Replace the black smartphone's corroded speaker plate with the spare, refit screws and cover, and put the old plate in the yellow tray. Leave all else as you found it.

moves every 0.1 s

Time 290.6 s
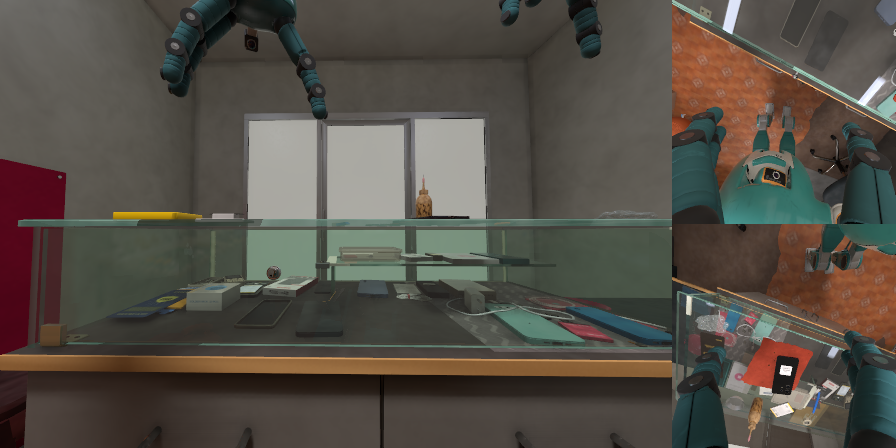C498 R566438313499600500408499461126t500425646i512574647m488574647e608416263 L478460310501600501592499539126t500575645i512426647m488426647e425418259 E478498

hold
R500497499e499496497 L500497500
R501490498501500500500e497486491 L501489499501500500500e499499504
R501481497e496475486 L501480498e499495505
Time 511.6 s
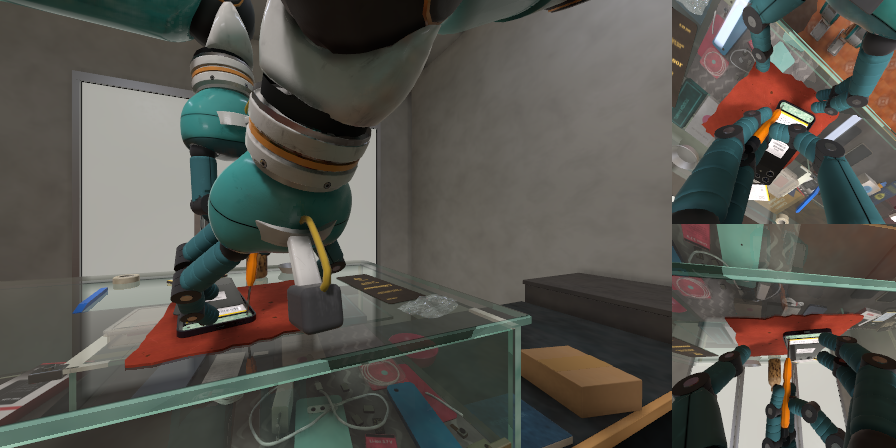C500 R482516301463570562414500449074t500454646i512546646m488545646e557434300 L474502311507599508447511416000t500493636i512478655m488484656e418460255 E478500

hold
hold
hold
L502502499500480500500
L504502498500459500500e504491500
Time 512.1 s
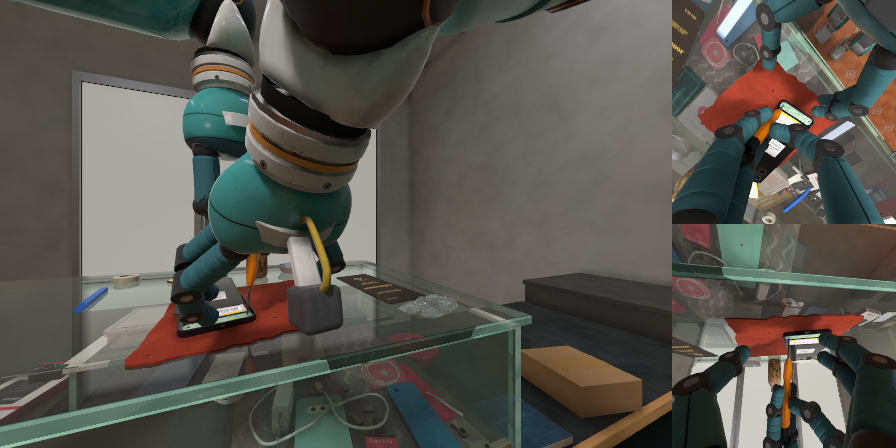C500 R482516301464570562414500449074t500454646i512546646m488545646e557434300 L475502311506599510465511407000t500493636i512478655m488484656e418459255 E478500

L505502499500451501500
L505502500500450500500
L505502501500450500500
L504502501500451500500
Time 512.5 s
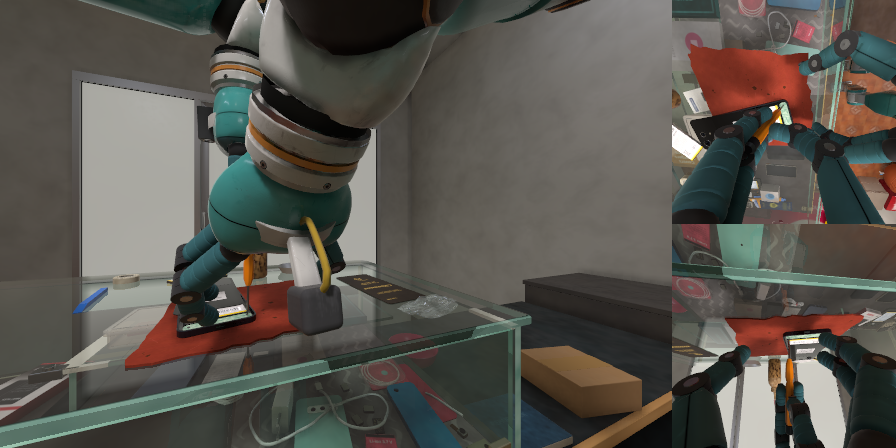C500 R482516301463570562414500449074t500454646i512546646m488545646e557434300 L477503311498599511536511407000t500493636i512479654m488484656e421455256 E478500

L505502502500450500500
L504502503500451500500
L503502504500451500500
L503502505500451500500
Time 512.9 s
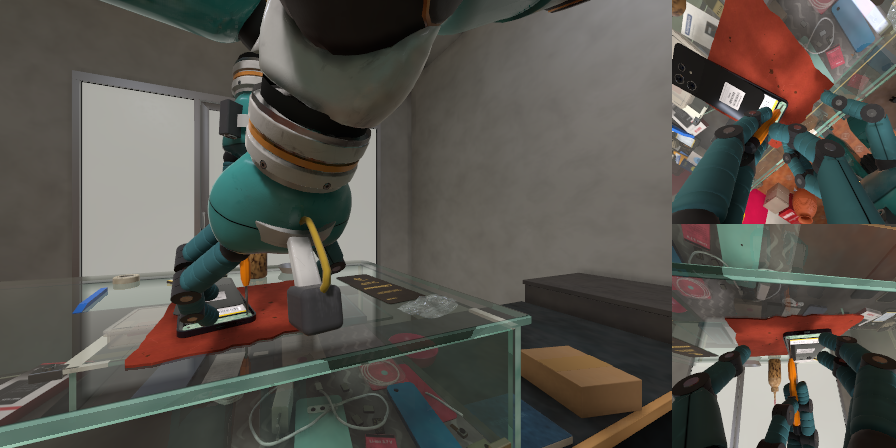C500 R482516301464570562414500449074t500454646i512546646m488545646e557434300 L478503312492599506589510455000t500493636i512479654m488484656e427453258 E478500

L502502505500450500500
L501501505500450501500
L500501506500450501500
L499501506501451500500
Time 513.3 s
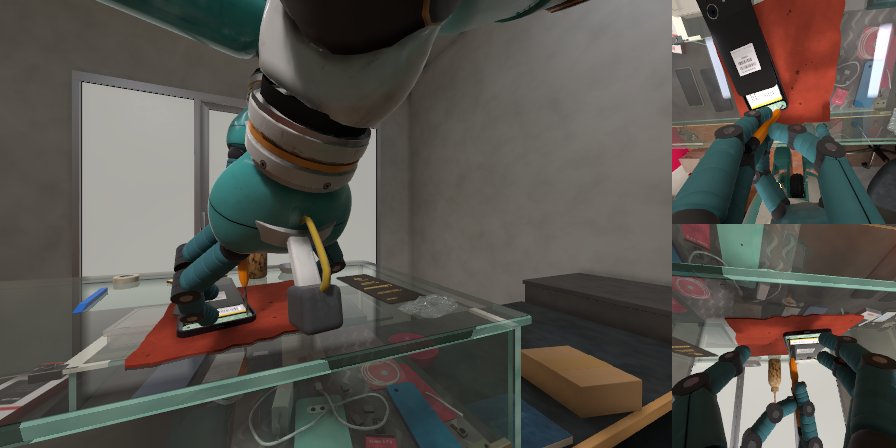C500 R482516301463570562414500449074t500454646i512546646m488545646e557434300 L478503314489599498596511526000t500492636i512479654m488483656e434452259 E478500

L498501505501451500500
L497501504500450500500
L497501504500451500500
L496501504501451501500
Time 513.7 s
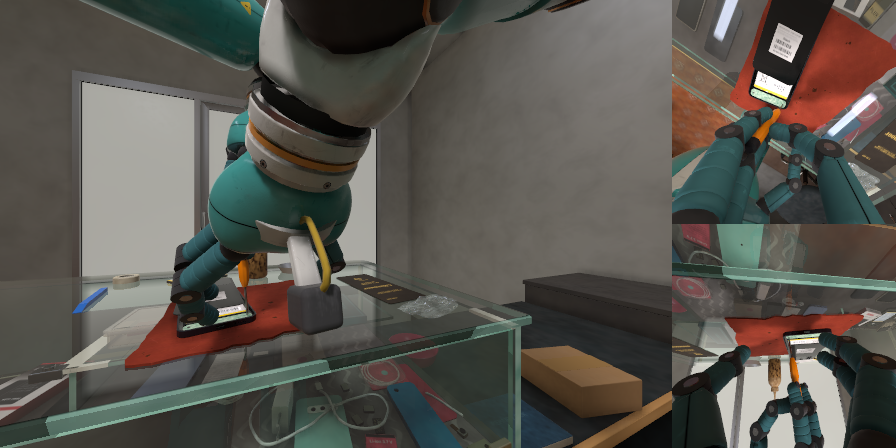C500 R482516301463570562414500449074t500454646i512546646m488545646e557434299 L477503316493599492553511584000t500493636i512479654m488483656e437452260 E478500

L495501503501451501500
L495501501500451500500
L494501500500451500500
L494502500500452500500
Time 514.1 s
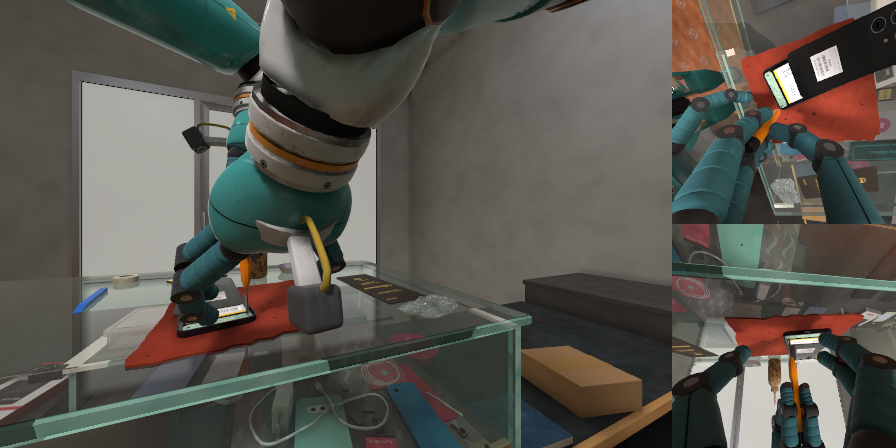C500 R482516301463570562414500449074t500454646i512546646m488545646e557434299 L475503316500599489482511598000t500493636i512479654m488483656e436452260 E478500

L495502499500452500500e487494494
L495502497500451500500
L496502496500451500500
L496502496500451501500
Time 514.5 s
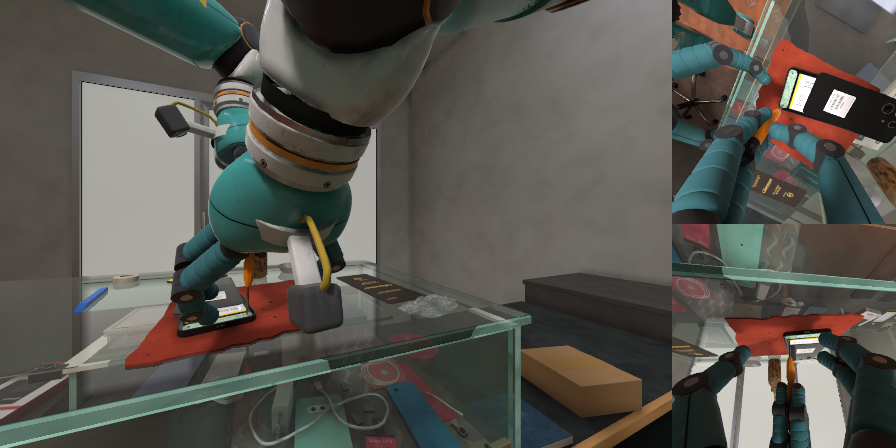C500 R482515301463570562414500449074t500454646i512546646m488545646e557434300 L473502315507599492421511561000t500493636i512479654m488484656e430449257 E478500

L497502496500451501500
L498502496500455500500
L499502497500472500500
hold
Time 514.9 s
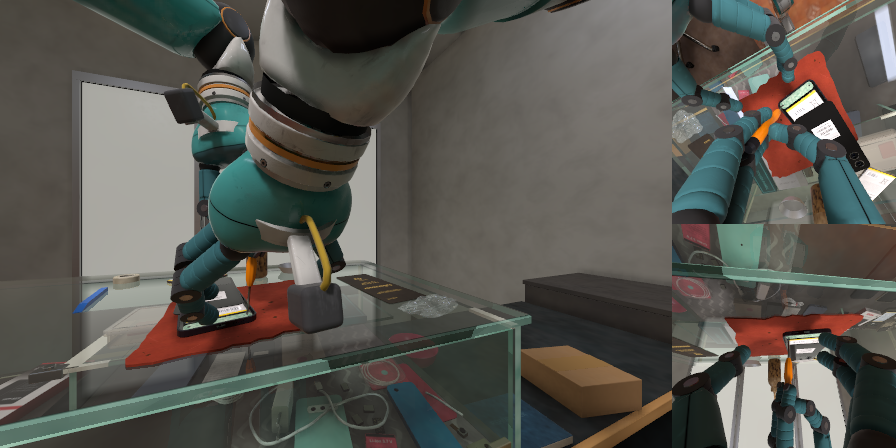C500 R482515301463570562414500449074t500454646i512546646m488545646e557434300 L473502314511599497401511513000t500492636i512478654m488484656e425445254 E478500

hold
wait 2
L499500500
L499499500
L500498500
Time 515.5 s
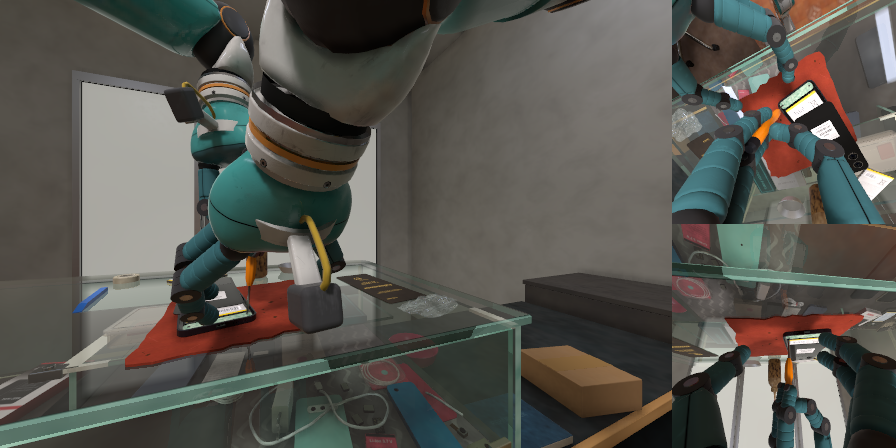C500 R482515301463570562414500449074t500454646i512546646m488545646e557434300 L473502314511599496401511513000t500493636i512478655m488484656e425445254 E478500

L500497500
L500496500
L500496500
hold
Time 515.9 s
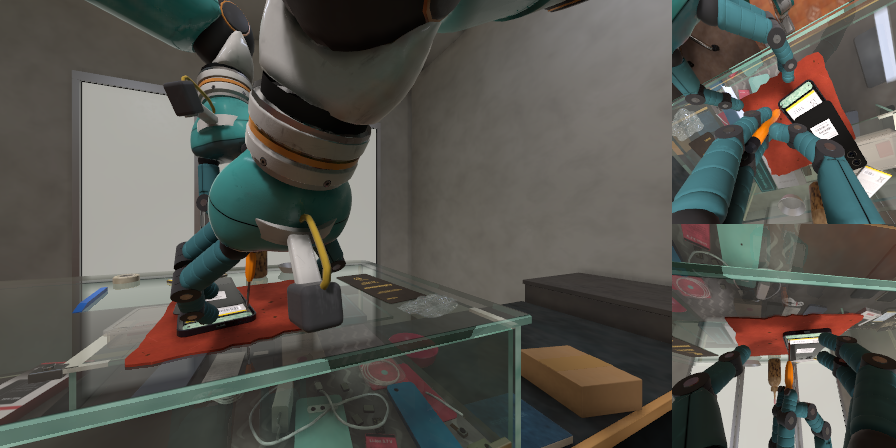C500 R482515301463569562414500449074t500454646i512546646m488545646e557434300 L473501314510599497401511513000t500493636i512478655m488484656e425444253 E478500

L500499500
hold
hold
hold
R510497507499503500500e513496499 L499497508500522500500
